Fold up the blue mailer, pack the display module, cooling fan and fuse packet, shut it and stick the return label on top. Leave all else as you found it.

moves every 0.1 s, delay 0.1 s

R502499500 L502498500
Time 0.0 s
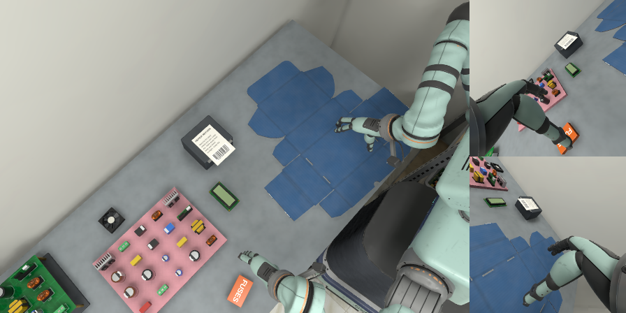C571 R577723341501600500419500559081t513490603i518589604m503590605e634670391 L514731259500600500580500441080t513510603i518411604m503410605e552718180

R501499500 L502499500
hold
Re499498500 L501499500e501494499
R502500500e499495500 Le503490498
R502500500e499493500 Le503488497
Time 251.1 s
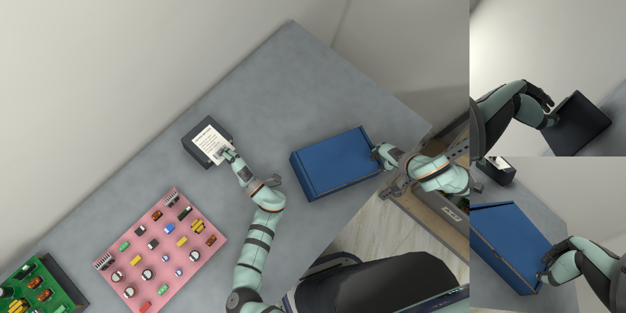C571 R597740329500600500459500591015t513525604i518552605m503554605e672732301 L490754341439550561535586464011t513473604i518448605m503451605e504734236

Rt500505499i500498500m500498500 Lt500496500i500505500m500506500
Rt500501500i500501500m500499500 Lt500496500i500505500m500506500
Rt500504499i500498499m500499499 Lt500496500i500505500m500501499
Rt500498501i500501501m500500501 Lt500495500i500505500
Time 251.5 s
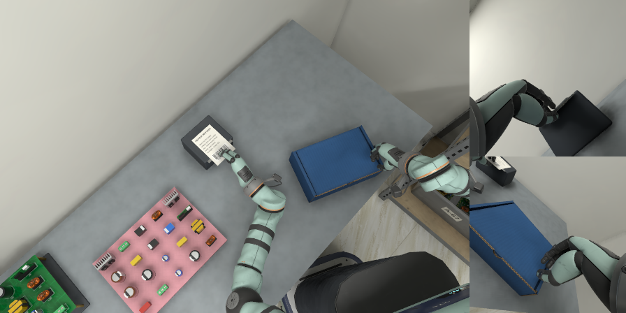C571 R597740329500600500459500591012t513528604i518552605m503552605e672732301 L490754341439550561535586464003t513470605i518454605m503455606e504734236

Rm500500501 Lt500499500i500503500m500503499
Lt500496498i500503498m501505498
Lt501492496i499505497m501506498
R500498500500499500500 L501498499t501489496i499505497m501506498
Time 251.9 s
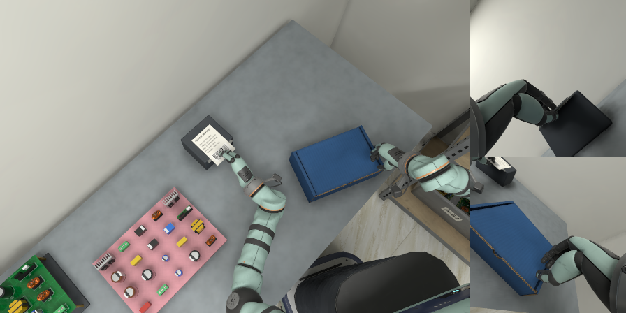C571 R597740329500600500459500591014t513526605i518553606m503552606e672732301 L490754341439550561535587464000t513468604i518456605m504455606e504734236

R500498506499493499500 L505495495
R499497513498486498500 L510490490m500507497
R498495518498481498500 L517478483t500493497i500505498
R498493521498477498500 L519465480i500505498
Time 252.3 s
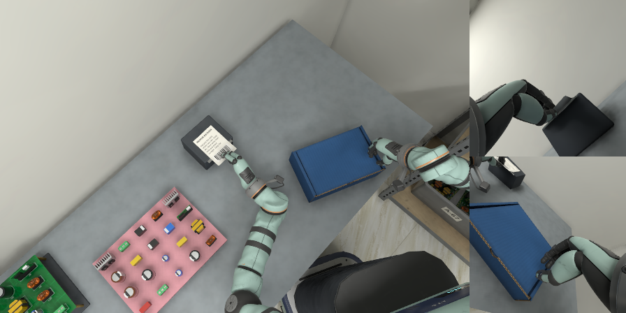C571 R596739335503600498442503582014t513526605i518553606m503552606e675727305 L494749337439551561536586464000t513465603i517456604m504458605e503735232

R497493523498475497500 L518458482m500504498e494499489
R496493525497475497500 L517454484e494497494
R496494526497475498500 L522457488501502501500e498499499
R496494524498476498500 L530464492501504500500e504502504
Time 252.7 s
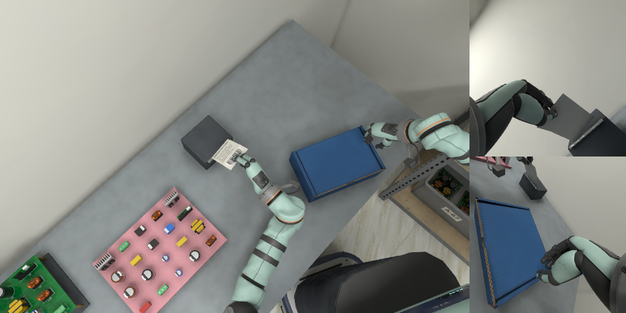C571 R595737346508600495416509554014t513526605i518553606m503552606e674720311 L503731330440550562535586464000t513466603i517456604m503458605e501735229

R497494519499479498500 L543479495501506500500e512506509
R499495514499484498500 L553493498500508501500e519509511
R500497507500491499500 L557499500500509501500e522510513
L558501501501509500500e523508514
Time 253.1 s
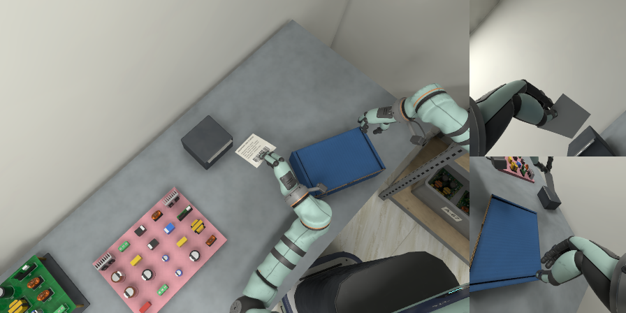C571 R594735353512599496406512532014t513526605i518553606m503552606e670715315 L525726330447550568530586460000t513466603i517456604m503458605e508738233

L558501500501509500500e524507515
L558501500500510500500e524506515
L557501501500510500500e525506515
L556501501500509500500e527504515
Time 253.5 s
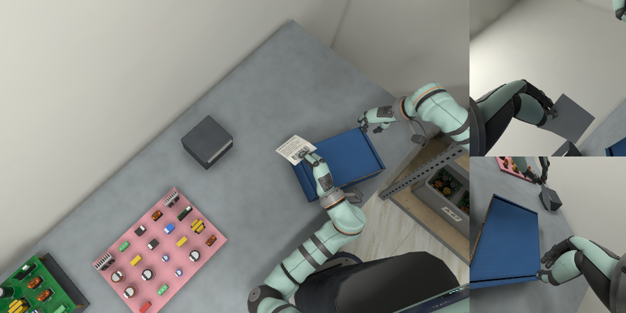C571 R594735353512599496406512532014t513526605i518553606m503552606e670716315 L551727330457550575524587457000t513466603i517456604m503458605e520742239

L555501500500509500500e527502515
L553501500500509500500e526501514
L542500500500508499500e520500511
L528499500500505499500
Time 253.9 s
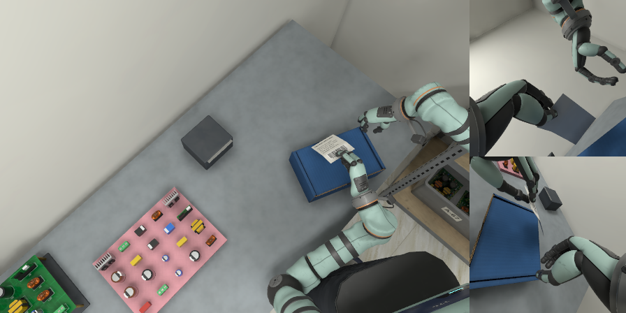C571 R594735353512599496406512532014t513526605i518553606m503552606e670716315 L574728331466550580519587454000t513466603i517456604m503458605e531742245

L513500499500503500500
hold
hold
L499498499
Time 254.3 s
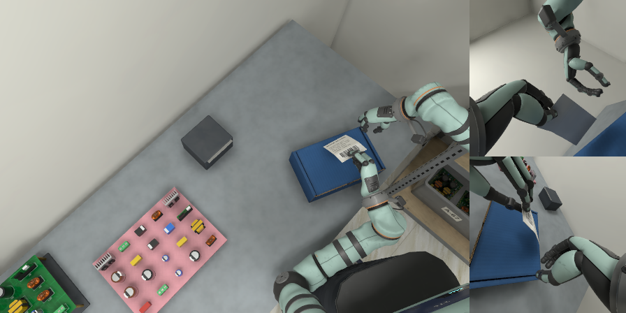C571 R594735353512599496406512532014t513526605i518553606m503552606e670715315 L577728331468550581518587454000t513466603i517456604m503458605e533742246

hold
hold
R500498498
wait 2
R491500496 L498509499
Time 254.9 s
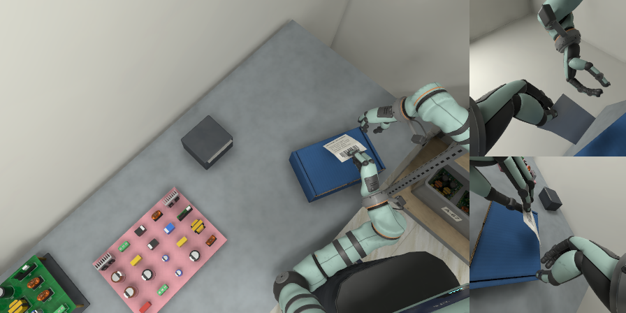C571 R594735353511599496406512532014t513526605i518553606m503552606e670715315 L577728331468550581518587454000t513466603i517456604m503458605e533742246

R483501493 L498519499t499493498i500505498m500502499
R477502490 L499521497
R474503489 L500518494499500499500
R473504488e477505498 L501514492
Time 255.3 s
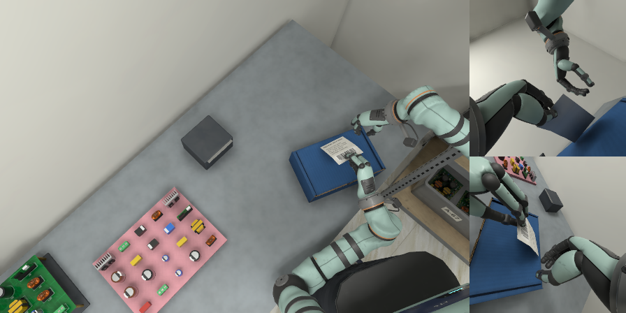C571 R586737350512599496406512532014t513526605i518553606m503552606e663716316 L577736331468550581518587454000t513466604i518456604m503458605e533744242

R474506488500500500500 L503512492
R478512489 L503512492e501502497
R482517490 L503513491e501502496
R490519492 L502513493e502503495
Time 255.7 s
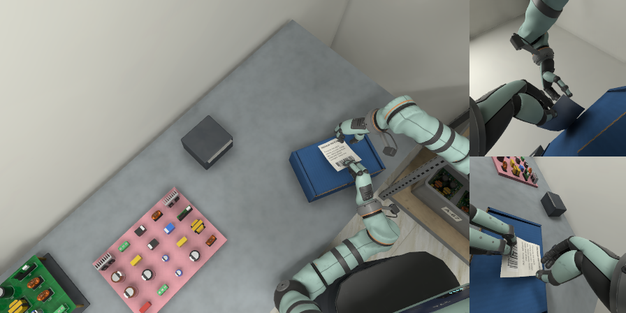C571 R576742345512599496406513532014t513526605i518553606m503552606e655719314 L578742328469551580519586453000t513466604i518456604m503458605e533745240

R497518495 L502512495e502502496
R500515497 L502507496e502501499
R501511498
R501509499
